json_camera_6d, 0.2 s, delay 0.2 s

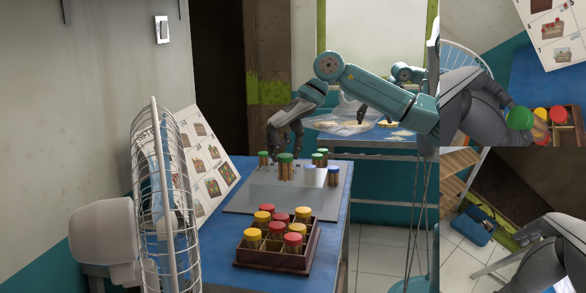R 648 -106 1781, 11 96 25, -90 -1 43, 96, tips 15 -12 123, 21 106 124, 4 106 125. L 153 21 1002, 6 96 29, 97 -13 21, 21, tips 15 -21 124, 15 -70 126, 6 -44 63. Base. Camera 1300, -6 -96 -28
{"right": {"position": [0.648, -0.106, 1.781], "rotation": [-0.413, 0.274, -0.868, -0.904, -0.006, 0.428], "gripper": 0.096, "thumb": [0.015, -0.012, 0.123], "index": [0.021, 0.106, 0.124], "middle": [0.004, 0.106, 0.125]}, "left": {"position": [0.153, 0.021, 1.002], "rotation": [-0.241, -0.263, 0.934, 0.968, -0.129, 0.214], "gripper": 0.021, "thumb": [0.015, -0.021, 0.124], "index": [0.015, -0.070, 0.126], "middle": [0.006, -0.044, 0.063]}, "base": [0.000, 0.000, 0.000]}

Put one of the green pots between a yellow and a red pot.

{"right": {"position": [0.648, -0.106, 1.781], "rotation": [-0.413, 0.275, -0.868, -0.904, -0.006, 0.429], "gripper": 0.096, "thumb": [0.015, -0.012, 0.123], "index": [0.021, 0.106, 0.124], "middle": [0.004, 0.106, 0.125]}, "left": {"position": [0.118, 0.071, 0.921], "rotation": [-0.388, -0.233, 0.892, 0.920, -0.155, 0.360], "gripper": 0.006, "thumb": [0.015, -0.033, 0.122], "index": [0.016, -0.059, 0.124], "middle": [0.006, -0.044, 0.063]}, "base": [0.000, 0.000, 0.000]}
